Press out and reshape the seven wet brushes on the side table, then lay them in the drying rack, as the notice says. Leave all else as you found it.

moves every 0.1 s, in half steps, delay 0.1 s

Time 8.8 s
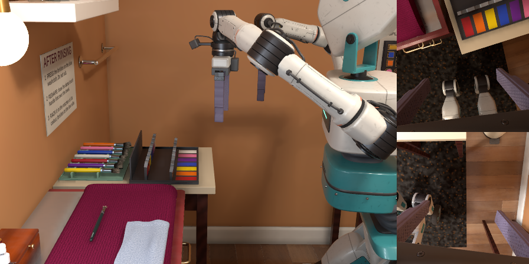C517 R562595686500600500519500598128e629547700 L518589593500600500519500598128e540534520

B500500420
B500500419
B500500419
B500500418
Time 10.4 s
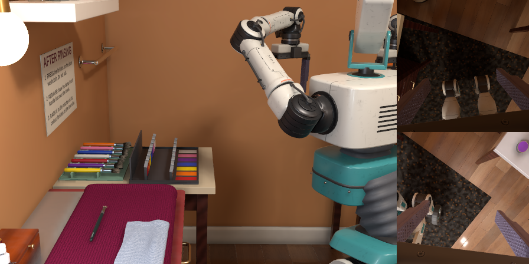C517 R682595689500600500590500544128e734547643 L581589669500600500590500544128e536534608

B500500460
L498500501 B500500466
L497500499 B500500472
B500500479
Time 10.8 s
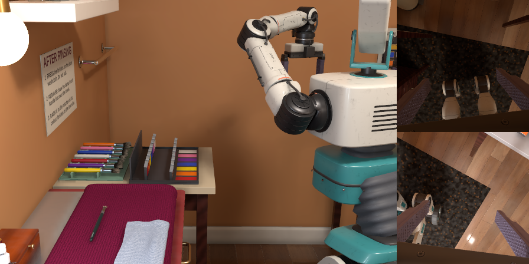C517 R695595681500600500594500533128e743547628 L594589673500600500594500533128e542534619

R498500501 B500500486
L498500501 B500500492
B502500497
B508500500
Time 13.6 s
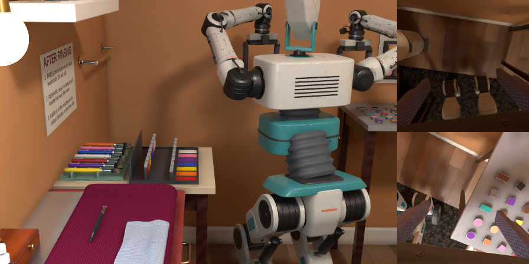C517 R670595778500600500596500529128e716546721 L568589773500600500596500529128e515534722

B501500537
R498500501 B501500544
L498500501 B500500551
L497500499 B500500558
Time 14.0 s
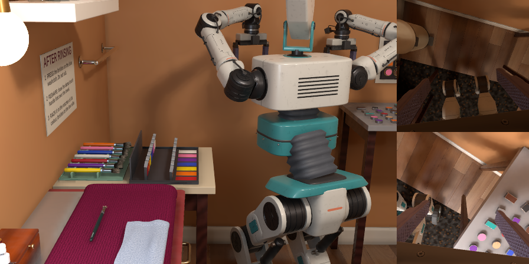C517 R655595787500600500591500541128e709546734 L555589769500600500591500541128e509534713

R500498500 B500500564
R498500501 B500500569
B500500573
B500500575
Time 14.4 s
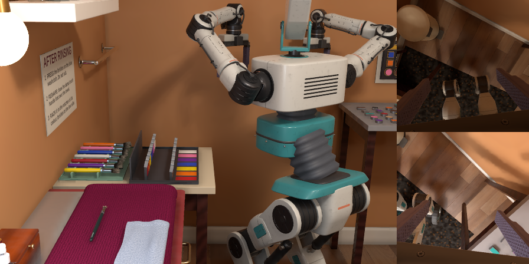C517 R633595795500600500583500556128e694546755 L537589760500600500583500556128e502534695

B500500577
B500500579
B500500580
B500500579
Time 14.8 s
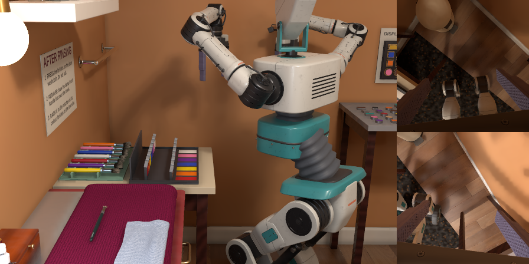C517 R597595800500600500564500577128e670546776 L514589741500600500564500577128e498534671

B500500577
B500500574
B500500570
B500500566
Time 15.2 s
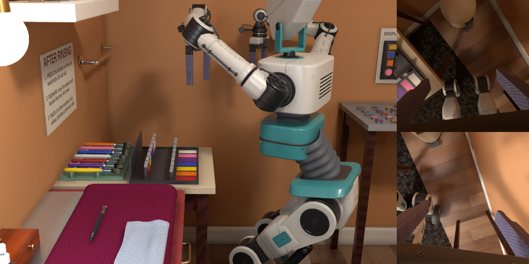C517 R566595797500600500545500590128e642546790 L499589719500600500544500590128e500534648

B500500561
B500500555
B500500548
B500500541
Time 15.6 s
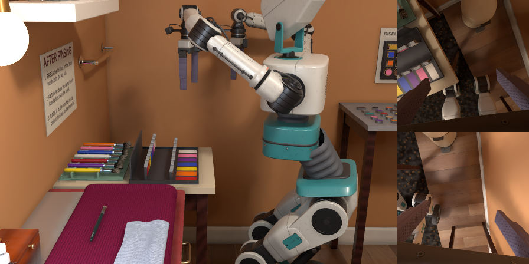C517 R542595789500600500527499596128e617546797 L491589701500600500527500596128e505534630

R501500502 B500500533
B500500525
L501500502 B500500517
R503500501 B500500508
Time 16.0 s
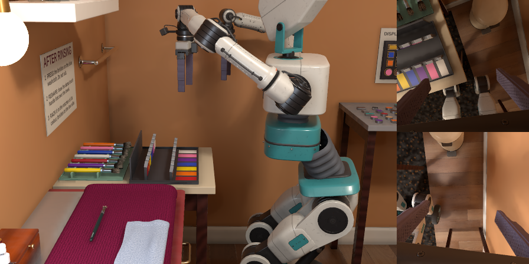C517 R531595784500600500518500598128e603546798 L489589691500600500518500598128e510534620

L501500502
hold
hold
hold
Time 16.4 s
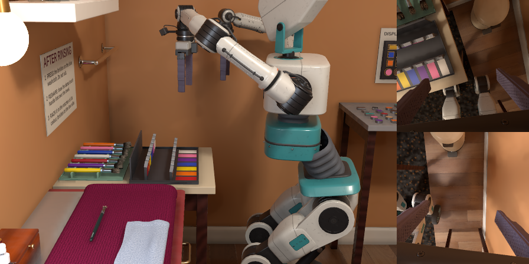C517 R531595783500600500517500598128e602546799 L489589690500600500517500598128e510534619

L486506485501500502460
L470512466500498504460
L452520443502496508460
L441524429501496511500
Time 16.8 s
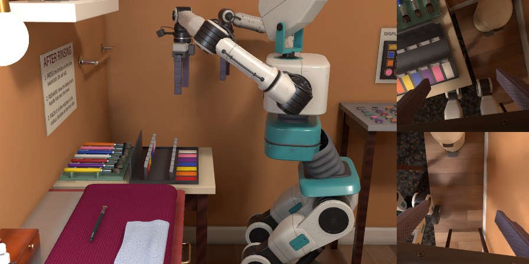C517 R531595783500600500517500598128e602546799 L484591685498600500516500599128e509535616

L436526422501496511500
L434526423501494511500e498512436
L434526423501494511500e502512439
L433526421499496512460e501516442
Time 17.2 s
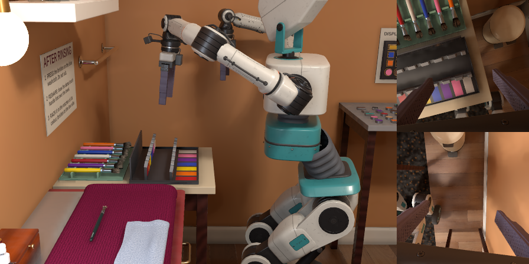C517 R531595783500600500517500598128e602547799 L470597668489599501512500599103e508538600

L433526421499496512460e502520444
L434526423502494513460e504520445
L434526423502494513480
L435526420499496512500
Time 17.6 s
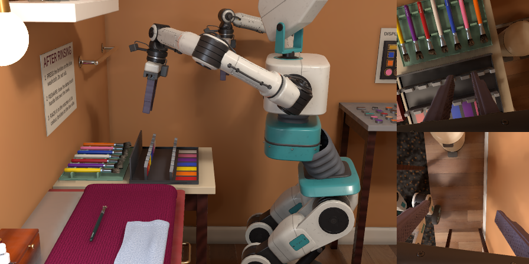C517 R531595783500600500517500598128e602546799 L455602650481598501509500600033e508542588

L433526421499496512500
L433526421501494511500
L435526420501494511500
L434524423500496513500
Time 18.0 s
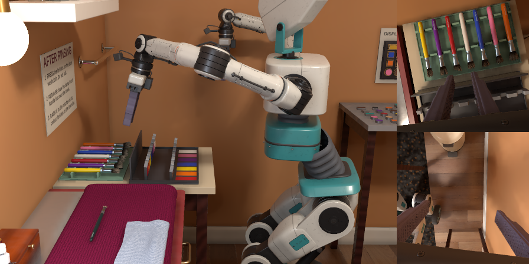C517 R531595783500600500517500598128e602546799 L440608632473596501505500600033e509548578

L435524425500496513500e508518471
L438524428501494511500
L447520437501496511500
L458516449500498509500
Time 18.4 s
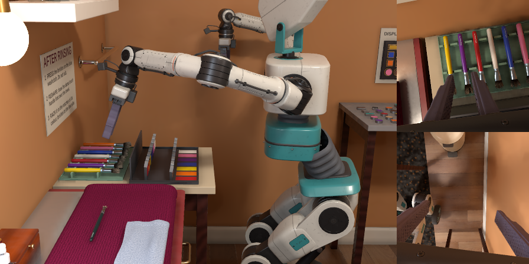C517 R531595783500600500517500598128e602546799 L426614616465594500501500600033e511553572

L469510464501498506500
L480508476500498504500
L490504489
L498502496
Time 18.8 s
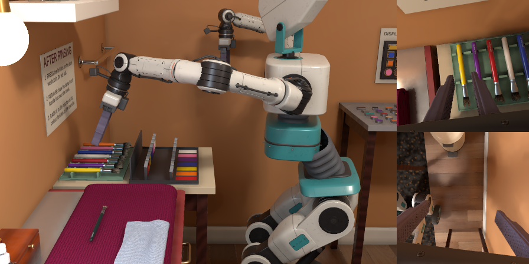C517 R531595783500600500517500598128e602546799 L420616608461592500500500600033e511556569

hold
hold
L496516500
L491536500
L487554500
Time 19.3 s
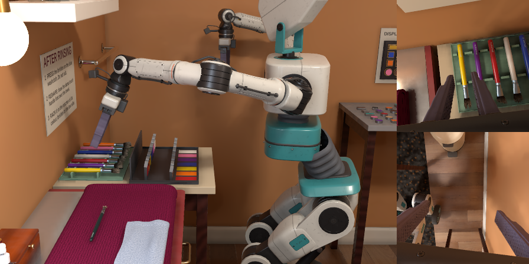C517 R531595783500600500517500598128e602546799 L420619608461592500500500600033e511557569

L484564499
L482566500
L482560500
L484550499
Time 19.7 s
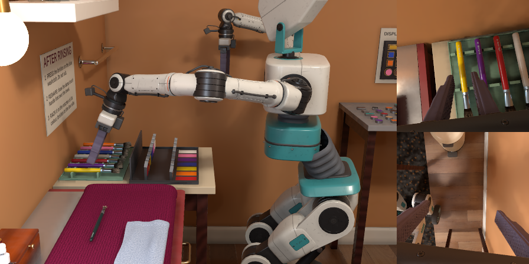C517 R531595783500600500517500598128e602546799 L416633608461592500500500600033e508563571

L487540500
L489528501
L491520500
L496510500
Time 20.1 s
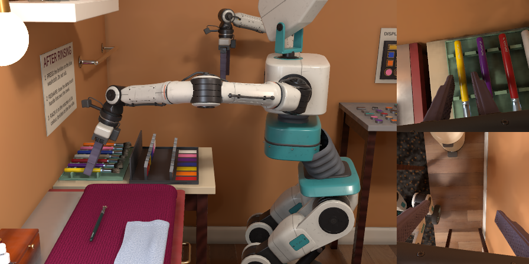C517 R531595783500600500517500598128e602546799 L413641608461592500500500600033e505567573

hold
L500500500
L499500498500500500467
Le501492502
hold
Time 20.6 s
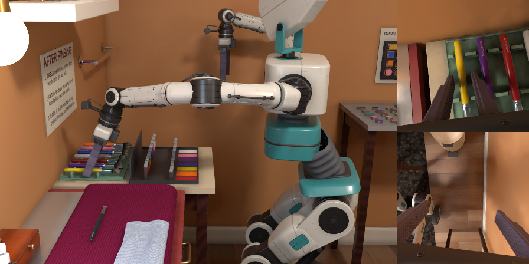C517 R531595783500600500517500598128e602546799 L413642608461592500500500600033e505568574

hold
hold
hold
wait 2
L500478500
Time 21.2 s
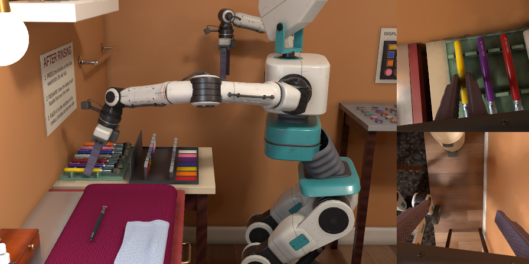C517 R531595783500600500517500598128e602546799 L413642608461592500500500600013e505567574

L500450500
L504424494
L505410482499498503500
L513420458498494505500
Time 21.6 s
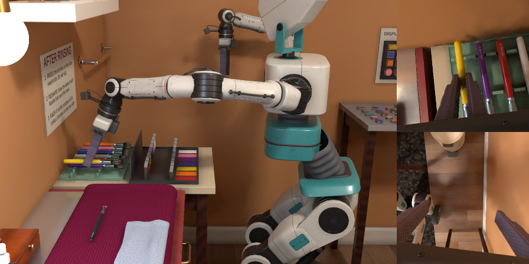C517 R531595783500600500517500598128e602546799 L413632607461592500500500600013e506563573

L520440435497492508500
L524462413496490511500
L528478402497488512500
L530486397497488512500
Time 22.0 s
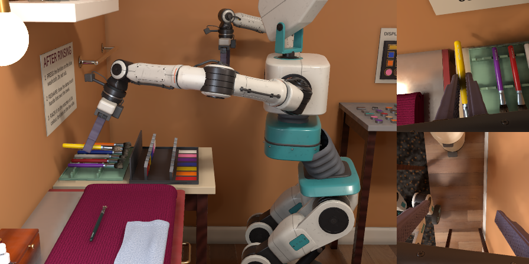C517 R531595783500600500517500598128e602546799 L417618593455589496494502600013e515559563

L530486397497488512500e564512436
L530486397495488513500e565516442
L532486396495488513500e565526446
L532488396495488513500e566530453
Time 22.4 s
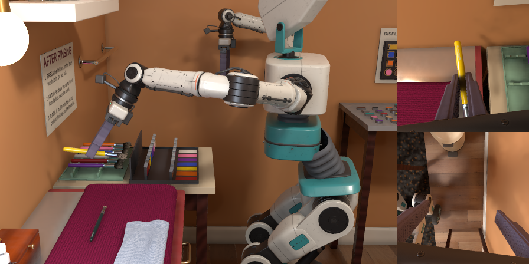C517 R531595783500600500517500598128e602546799 L424614570446584489485503599013e529562548

L530486397497488512500e565528460
L530486397497488512500
L532486396495488513500
L532486396495488513500
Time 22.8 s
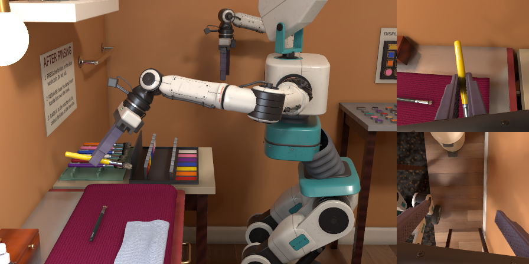C517 R531595783500600500517500598128e602546799 L431611547439577482476503597013e544569538

L530484397495488513500
L532484396495488513500
L532484396495488513500
L532484396496486515500
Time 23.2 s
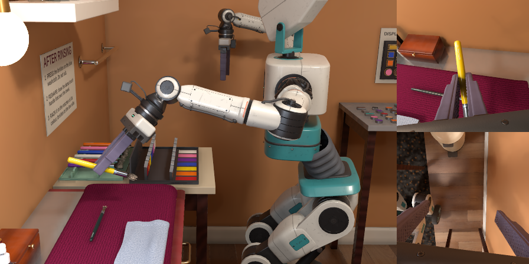C517 R531595783500600500517500598128e602546799 L437608527434571475468504595013e556578534

L532486396496486515500
L532486396495488513500e530534499
L533484398495488513500e526526499
L530486406495488513500e522522500
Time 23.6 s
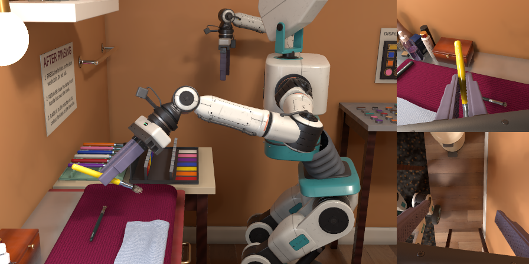C517 R531595783500600500517500598128e602546799 L445605503429563467459502591013e565585533

L528492415496490511500
L520508435498492510500
L512528456498494505500
L507544477497496504500
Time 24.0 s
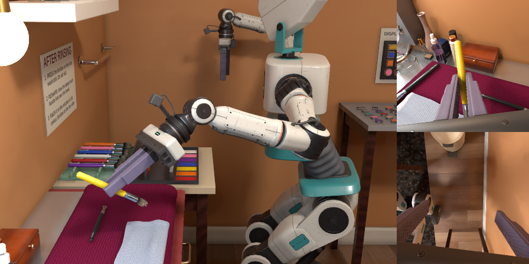C517 R531595783500600500517500598128e602546799 L451604482427555459451500587013e569589533

L502554495
L497550499
L496542497
L495534498
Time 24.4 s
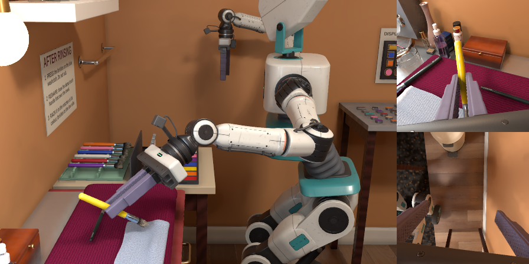C517 R531595783500600500517500598128e602546799 L452613479427553457450500587013e571590533

L495526498
L497514499
L500504500
hold
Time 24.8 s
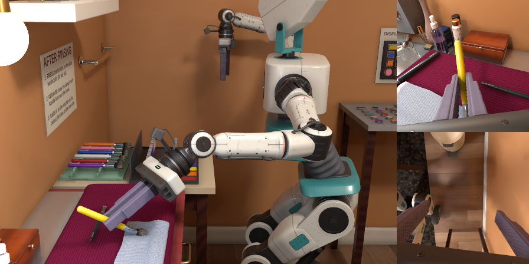C517 R531595783500600500517500598128e602546799 L451620478427553457450500587013e571590533

hold
hold
hold
hold
